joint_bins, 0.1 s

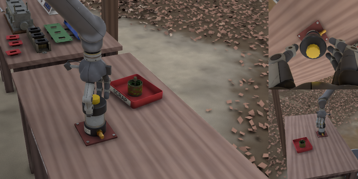R joints 10 42 7 98 -19 46 -63, 628 -52 138, 0 0 -100, 63 78 0, 100, tips 0 -63 176, 30 60 178, 0 60 178, -30 59 178. Torso joints 864. Base. Camera 236 -1062 821, 42 76 -50, 88 -47 3

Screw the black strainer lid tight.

135 128 137 129 118 129 95 166 128 128 128 128 128 128 128 128 128 128 128 128 128 128 128 128
